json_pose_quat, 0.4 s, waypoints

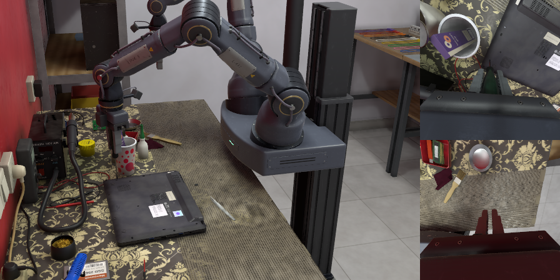R 341 -378 233, 0 0 -100, 0 -100 0, 8. L 545 96 129, 0 0 -100, -40 92 0, 26. Base. Camera 588 1452 747, -22 -89 -41, -97 23 1
{"right": {"position": [0.341, -0.378, 0.233], "rotation": [0.002, -1.000, -0.002, 0.000], "gripper": 0.008}, "left": {"position": [0.545, 0.096, 0.129], "rotation": [0.001, 0.202, -0.979, -0.001], "gripper": 0.026}, "base": [0.000, 0.000, 0.000]}

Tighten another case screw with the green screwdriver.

{"right": {"position": [0.342, -0.378, 0.233], "gripper": 0.009}, "left": {"position": [0.545, 0.096, 0.130], "rotation": [-0.001, 0.608, -0.794, -0.004], "gripper": 0.000}}
